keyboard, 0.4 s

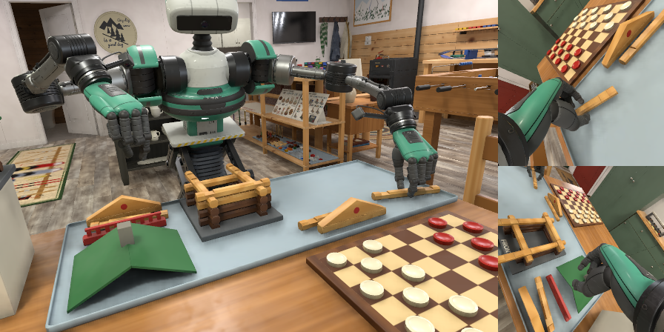R -230 160 600, 0 100 0, 85 0 -53, 12, tips 15 28 125, 15 66 126, 6 43 74, -10 40 66, -22 39 59. L 350 314 703, 0 100 0, -13 0 99, 13, tips 15 -28 125, 15 -67 126, 6 -43 74, -10 -40 66, -21 -39 60. Base. Camera 340, -2 32 95, 100 6 0

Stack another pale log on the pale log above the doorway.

L> f3 x1
